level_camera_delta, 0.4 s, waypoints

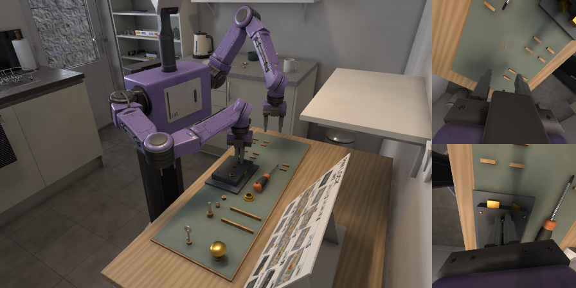R 78 617 942, 0 100 0, 97 0 -23, 8. L 233 562 1094, 0 100 0, -99 0 15, 52. Base. Camera 679, -1 50 87, 100 3 0

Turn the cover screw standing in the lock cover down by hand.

R500500500500533500492 L500500500 B500500500
